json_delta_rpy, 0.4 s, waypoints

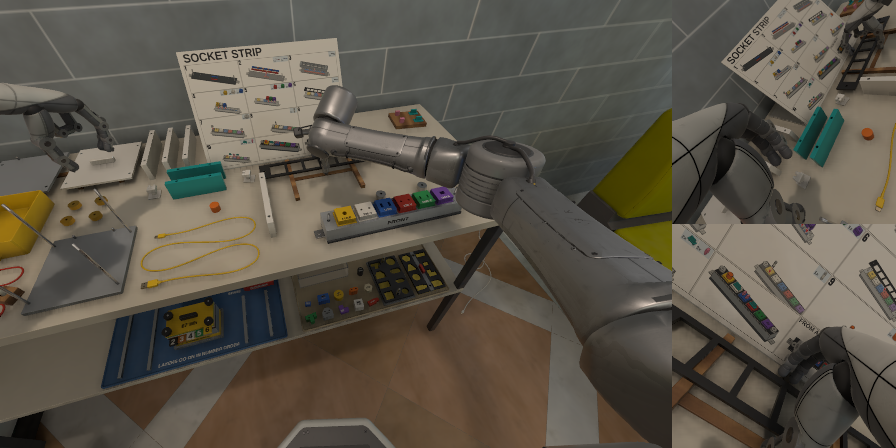R 813 25 870, 0 0 -100, 97 25 0, 71, tips 12 7 134, 26 94 135, 7 95 135, -11 43 71. L 597 451 1053, 0 0 -100, -94 34 0, 51, tips 13 -17 134, 25 -84 136, 7 -85 136, -11 -43 71. Base. Camera 134 0 1367, 66 -2 -75, -3 -100 0

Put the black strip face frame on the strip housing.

{"right": {"position": {"x": 0.1, "y": 1.0, "z": -0.1}, "grip": 0.55, "thumb": {"thumb_x": 1.4, "thumb_y": 7.9, "thumb_z": 0.0}, "index": {"index_x": 0.0, "index_y": -7.1, "index_z": 0.0}, "middle": {"middle_x": 0.0, "middle_y": -7.0, "middle_z": 0.0}, "ring": {"ring_x": -0.1, "ring_y": -0.2, "ring_z": -0.6}}, "left": {"position": {"x": 0.5, "y": -0.3, "z": -1.0}, "rotation": {"roll": 0.0, "pitch": -0.1, "yaw": 0.7}, "grip": 0.50, "thumb": {"thumb_x": -0.2, "thumb_y": 0.6, "thumb_z": 0.2}, "index": {"index_x": 0.0, "index_y": -0.1, "index_z": 0.0}, "middle": {"middle_x": 0.0, "middle_y": -0.1, "middle_z": 0.0}, "ring": {"ring_x": 0.0, "ring_y": -0.4, "ring_z": -0.5}}, "base": {"forward": 0.0, "left": 0.1, "turn_left": 0.0}}
